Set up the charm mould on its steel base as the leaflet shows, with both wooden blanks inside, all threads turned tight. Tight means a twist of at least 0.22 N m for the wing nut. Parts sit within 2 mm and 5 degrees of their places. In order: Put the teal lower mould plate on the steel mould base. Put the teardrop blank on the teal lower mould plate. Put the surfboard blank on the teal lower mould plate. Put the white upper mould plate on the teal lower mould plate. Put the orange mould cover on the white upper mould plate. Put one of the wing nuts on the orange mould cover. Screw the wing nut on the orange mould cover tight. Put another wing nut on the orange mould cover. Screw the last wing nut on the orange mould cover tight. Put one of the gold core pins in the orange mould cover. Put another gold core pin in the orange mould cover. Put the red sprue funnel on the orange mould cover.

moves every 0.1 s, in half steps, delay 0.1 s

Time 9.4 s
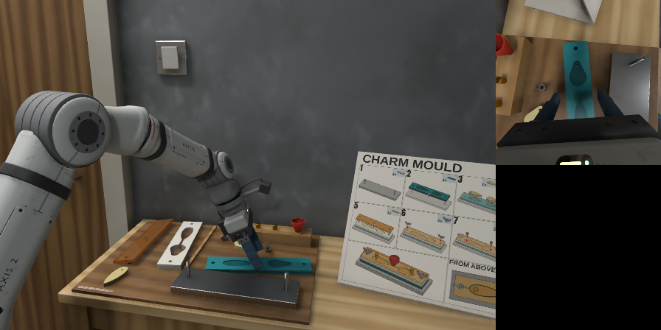C516 R510621454542591499497500400072e442530382

R500512500
hold
hold
R500500500502500501475
hold
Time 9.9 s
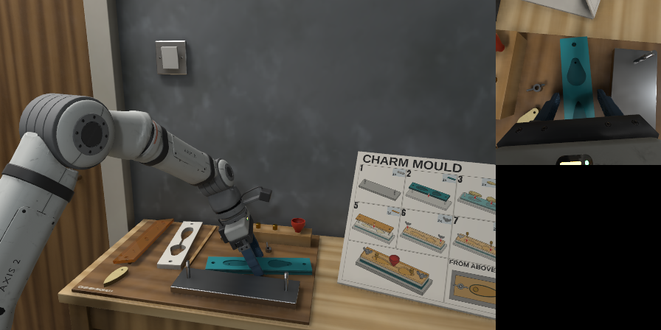C516 R510624454542591499497500400069e442530383

hold
hold
hold
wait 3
R500486500
R501474498498502499500
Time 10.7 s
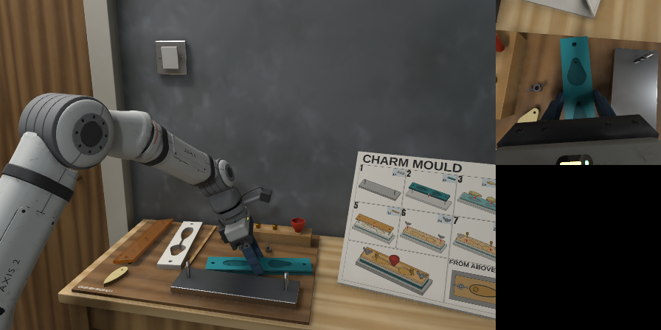C516 R511623454542591500497501400056e442530382

R499454497500512500500
R497444495500526500500
R497444495500544500500
R498456493498558499500
R496470494498564499500
